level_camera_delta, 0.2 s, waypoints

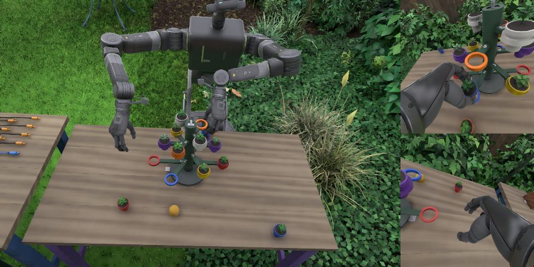R -246 855 696, 20 98 -7, -33 0 -94, 60, tips 15 9 125, 24 84 126, 7 84 126, -10 41 66, -22 39 59. L 86 822 780, -38 91 -15, -35 0 94, 41, tips 15 -17 124, 23 -73 125, 6 -73 125, -10 -42 56, -22 -41 51. Base. Camera 998, 5 74 67, 100 -7 0

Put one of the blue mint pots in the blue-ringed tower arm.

R499500500501500501499i500500500m500500500r500500499l500500500 L500504500500500500485t501488498i499504499m500507498r500500500l500500500 B500500500
